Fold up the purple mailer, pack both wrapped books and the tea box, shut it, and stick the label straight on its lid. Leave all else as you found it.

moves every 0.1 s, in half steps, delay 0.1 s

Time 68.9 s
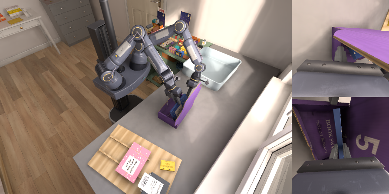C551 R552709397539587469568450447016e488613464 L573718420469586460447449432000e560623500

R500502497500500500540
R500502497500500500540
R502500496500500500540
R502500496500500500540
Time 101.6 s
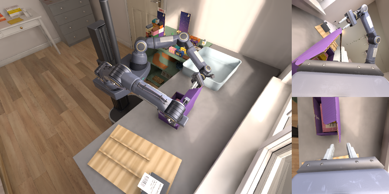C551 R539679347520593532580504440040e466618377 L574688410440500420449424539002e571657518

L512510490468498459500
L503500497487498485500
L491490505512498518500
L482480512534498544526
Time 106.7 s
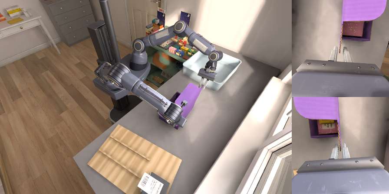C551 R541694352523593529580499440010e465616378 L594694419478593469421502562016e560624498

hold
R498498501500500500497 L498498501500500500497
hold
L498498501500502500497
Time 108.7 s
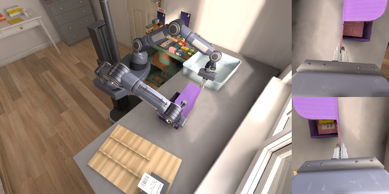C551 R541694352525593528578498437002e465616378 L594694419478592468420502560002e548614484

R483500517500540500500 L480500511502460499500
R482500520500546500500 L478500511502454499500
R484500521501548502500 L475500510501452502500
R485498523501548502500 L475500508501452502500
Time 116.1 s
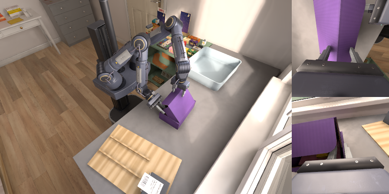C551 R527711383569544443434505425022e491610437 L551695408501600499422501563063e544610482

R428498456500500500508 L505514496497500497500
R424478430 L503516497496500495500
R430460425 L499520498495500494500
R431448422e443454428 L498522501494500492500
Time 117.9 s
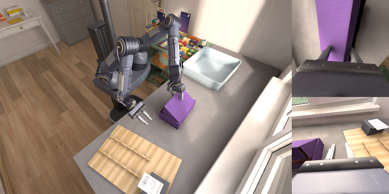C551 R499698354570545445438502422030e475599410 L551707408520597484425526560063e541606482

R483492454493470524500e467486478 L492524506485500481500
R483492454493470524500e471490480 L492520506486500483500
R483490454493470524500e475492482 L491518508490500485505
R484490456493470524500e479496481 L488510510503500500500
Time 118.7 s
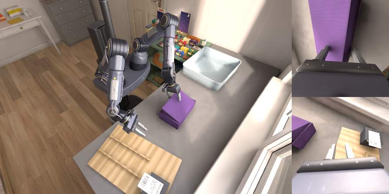C551 R493695335570565469479478405030e465596401 L547713411524595480426531559075e536604480

R479494450484470521500 L488522510515500519500
R480496447481472518500 L494522508510500512500
R481498446476474515500 L497522505505500506500
R481500446472478513500e510528468 L498518504
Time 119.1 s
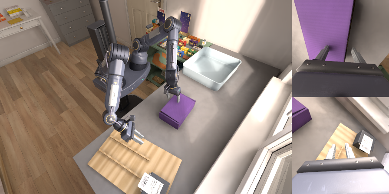C551 R489695324566571475503465406030e465600395 L546718412515598488423519561075e541609479

R481502446468480508500e507528468 L500514503
R481504448465482505500
R482506450464484501500 L500502503
R486504455463486496500 L500488503
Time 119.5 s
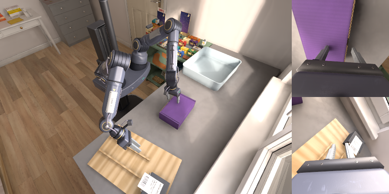C551 R485696311567567468519443420030e466606387 L546720412514598489423518562074e542610478

R487506459461488493500 L500472503501500502492
R488506463461490491500 L503444500501500502500
R488506466461492488500 L512422495503500503492
R489506468463494486500e494542461 L536412484508500509500
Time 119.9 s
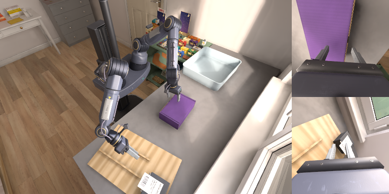C551 R483698302573553457520423439030e463612379 L547710412513599490423517562074e541607482

R489506470463494486500e495548460 L556418474514500517500
R491508471463494486500 L564430471515500519492
R490506469462494485500 L553444477513500515500
R489506470462492485500 L528468487508500509492
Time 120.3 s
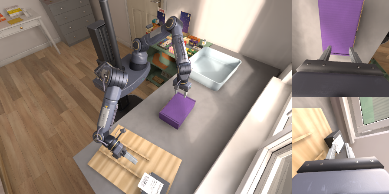C551 R482699297579536450514410459030e462619373 L557697407503600498422504563058e544610482

R487506472463492486500 L510486497
R488506473463494486500 L500498503500500500492
R490506475463494486500
R489506478467494488500 L500500503499500498492
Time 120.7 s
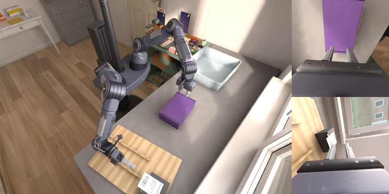C551 R479701290584511447505401488030e457635363 L559694406500600500422500563042e545612480

R490504482474494490500
R494500489484498493500 L500500503500500500492
hold
L500498503500500500496
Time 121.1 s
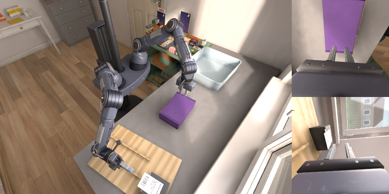C551 R478702287586500449500400500030e454642360 L559694406500600500422500563026e545612480

L500498503
hold
hold
R501498504
L503500503
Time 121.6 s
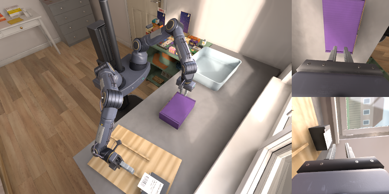C551 R478702287586500449500400500030e454642360 L559694406500600500422500563022e545612480

R503496503
hold
hold
hold
R504522499
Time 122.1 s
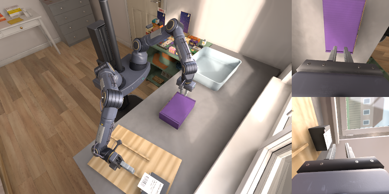C551 R478702287586500449500400500030e454641360 L560694406500600500422500563022e545613480

R511548494
R521562488
R527554483
R533540483
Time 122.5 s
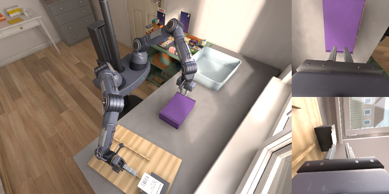C551 R481711285586500449500400500030e454648358 L560694406500600500422500563022e545613480

R534530482
R532516482
R527508486
R520500489
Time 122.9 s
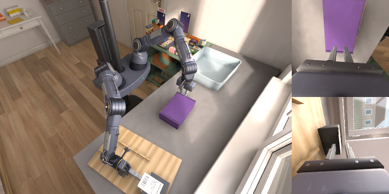C551 R488717280586500449500400500030e455656358 L560694406500600500422500563022e545613480

R515498493
hold
hold
R500496503
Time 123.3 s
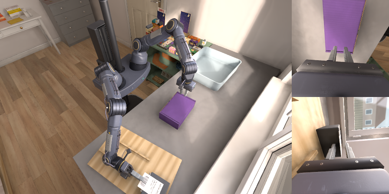C551 R491717279586500449500400500030e456657358 L560694406500600500422500563022e545613480

R500496503500500500470
hold
R500498503
hold
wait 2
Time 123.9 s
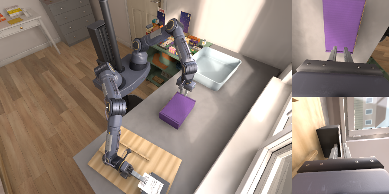C551 R491717279586500449500400500009e456657358 L560694406500600500422500563022e545613480

hold
hold
R495498504
R488496510
R472492520
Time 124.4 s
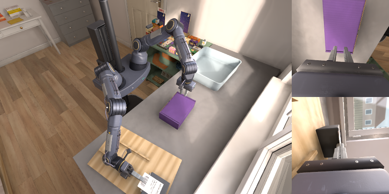C551 R491717279586500449500400500000e456657358 L560694406500600500422500563022e545613480

R453486531e497484500
R446478535
R439474540
R435464543
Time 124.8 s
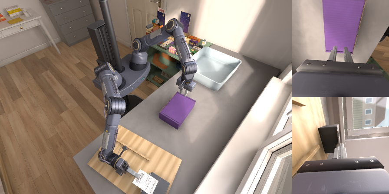C551 R483715284586500448500400500000e455654358 L560694406500600500422500563022e545613480

R432454543
R441446538
R451446532
R469458523
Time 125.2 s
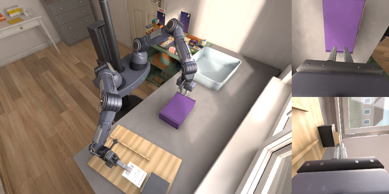C551 R468706292586501448500400500000e451642358 L560694406500600500422500563022e545613480

R486478511
R498494504
hold
hold
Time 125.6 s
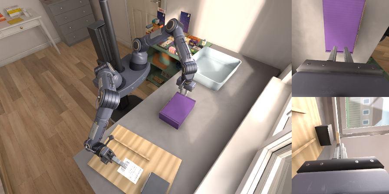C551 R465702294586500449500400500000e450640359 L560694406500600500422500563022e545613480

R528486524498492501500
R558474548498486501500
R586464569498480501500 L500498503
R596464582500476500500e556458539
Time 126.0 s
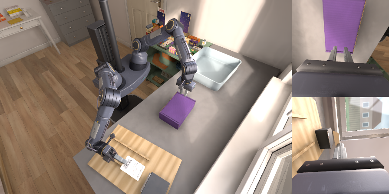C551 R471700298588501453501400500000e453637360 L560694406500600500422500563022e545613480

R601466588501472502500e560460544
R605468592500470503500
R600472593498468504500
R599480598501466504500e527458540
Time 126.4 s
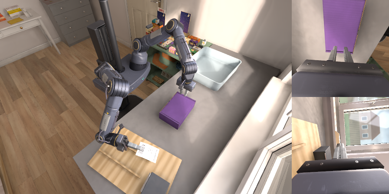C551 R491693315595502469502400500000e464629369 L560694406500600500422500563022e545613480

R594486601499464506500e521460537
R594488604499460506500e532472541
R593492610498456507500e547484547
R590496610499456508500
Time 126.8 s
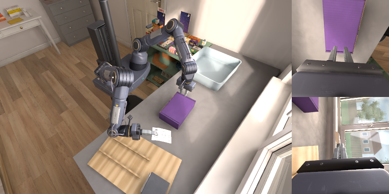C551 R510690336600505494505400501000e470621378 L560694406500600500422500563022e545613480

R587500615498452510500
R580506613498450510500
R577512613496446511500e547510544
R574518615495442512500e553520545
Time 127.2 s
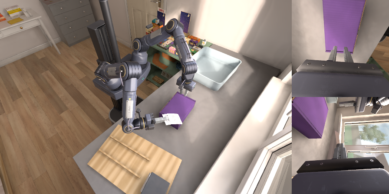C551 R528690359596512527511401506000e479619387 L560694406500600500422500563022e545613480

R569528615495440512500e554532544
R563536611493438514500e553542539
R551538593495446512500e545546530
R537530570495458509500e535540523
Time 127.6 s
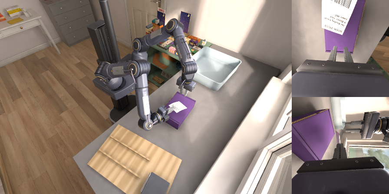C551 R544697384571523566516403517000e491627398 L560694406500600500422500563022e545613480

R517518540497476505500
hold
R498498501
hold
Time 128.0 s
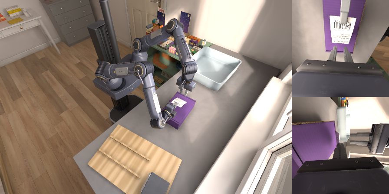C551 R547700392560526576516404521000e494630400 L560694406500600500422500563022e545613480

hold
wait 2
R497500500
hold
hold
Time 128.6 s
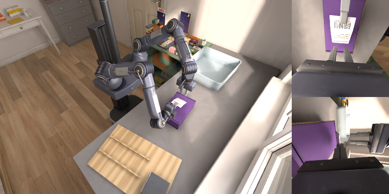C551 R547701391560526575516404521000e494630400 L560694406500600500422500563022e545613480

R498498501
hold
R498508501 L494514499
R500524503502500499500 L491540495
R497538503 L489560493498498501500
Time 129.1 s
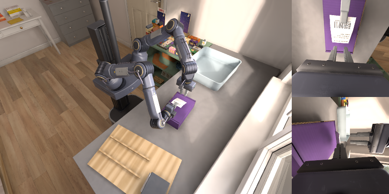C551 R547701391560526575516404521000e494630400 L560695406500600500422500563022e545613480

R495544497 L493562495
R493538495 L497558500
R493532495 L497556503
R493524498 L497552503
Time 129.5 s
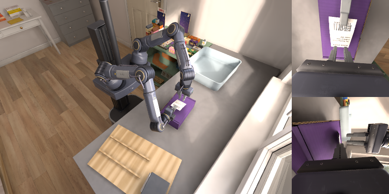C551 R547709391560526576516403520000e495636397 L558707405500600500422500562022e547618476

R496512498 L498540501
L500530500
R498500501 L500524503
R498500501500500500513 L500516503
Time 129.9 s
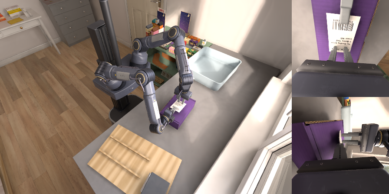C551 R546713390560525575516403520000e495639396 L558717405500600500421500562022e548622474

L498508501
hold
hold
R493496495
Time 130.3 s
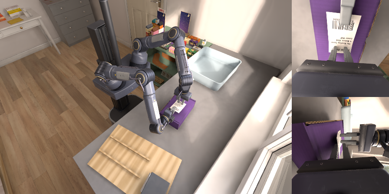C551 R546713390560525575515403520013e495639396 L558718405500600499421501562022e548622474

R486494486
R470488467e479492471
R456480450e463486452 L500506503
R450462443e450470448 L497498500
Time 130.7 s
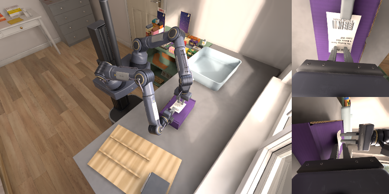C551 R543712387560525576516403520013e493639393 L558718405500600499421501562022e548622474

R449438444e439452452 L492482494
R442420457500500500537e435434463 L483478483
R430418475e430424475 L476488473e493510479
R429426489e431428482 L475508476
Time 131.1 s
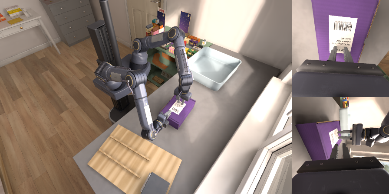C551 R533701376561525575516403520013e482629384 L557716403500600499421500562022e547622473

R439438496e436440488 L487520487
R457456502e456460494 L496518498
R478480502
L497498500
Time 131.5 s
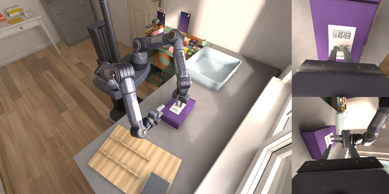C551 R520688374561526575516403520050e469616381 L554718399500600499421501562022e546625470

L492482494
L484478484
L477488475
L475508476
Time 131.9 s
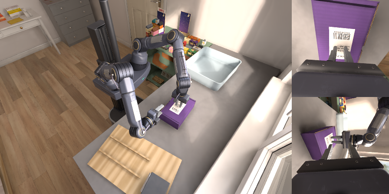C551 R520688373561525575516403520050e469616381 L553716398500600499421500562022e545624469

L487520487
R500498503 L497518497
hold
L496498501
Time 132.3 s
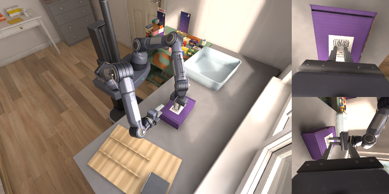C551 R520688373561525575516403520050e469616381 L550718394500600500421500562022e544626465

L492482494
L484478484
L477488475
L477508478
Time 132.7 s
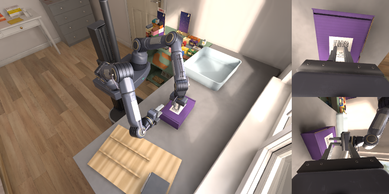C551 R520688373561525575516403520050e469616381 L549716392500600499421500562022e543625465

L486518486
L496518498
L500510503
L500496503
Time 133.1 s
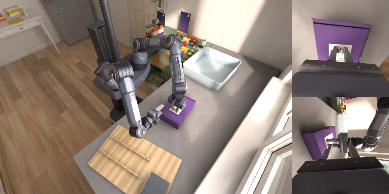C551 R520688373561525575516403520050e469616381 L546718389500600500421500562022e541628461

L500480503
L500472503
L498478504
hold
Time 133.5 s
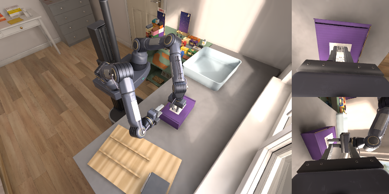C551 R520688373561525575516403520050e469616381 L546715389500600500421500562022e540626462

L500498503
hold
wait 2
R501498504
hold
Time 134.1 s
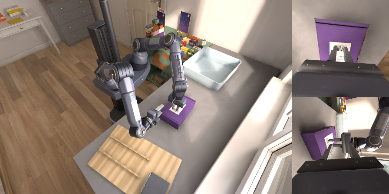C551 R520688374561525575516403520050e469616381 L546714389500600500421500562022e540626462

hold
hold
L500470503500500500540
L504440507500500500540
